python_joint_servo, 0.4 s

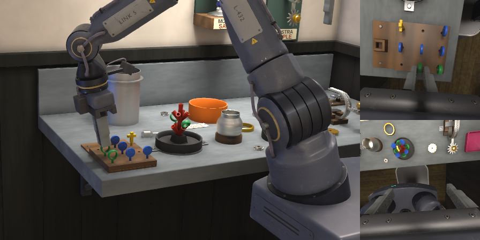R joints -35 0 3 95 -16 98 37, 306 -132 327, 0 0 -100, 0 -100 0, 110. L joints -2 34 -58 92 26 64 -149, 392 454 56, 0 -20 -98, -100 -1 0, 14. Torso joints 502. Base. Camera -792 911 499, 84 -46 -29, -46 -88 6
right.servo_j([-0.607, -0.007, 0.045, 1.659, -0.279, 1.703, 0.644])
right.gripper.move(0.110)
left.servo_j([-0.043, 0.598, -1.019, 1.604, 0.454, 1.116, -2.608])
left.gripper.move(0.014)
torso.move(0.502)
base.move(0.000, 0.000, 0.000)

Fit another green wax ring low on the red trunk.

right.servo_j([-0.606, -0.005, 0.044, 1.657, -0.279, 1.704, 0.644])
left.servo_j([-0.025, 0.616, -0.997, 1.620, 0.469, 1.082, -2.617])
left.gripper.move(0.000)
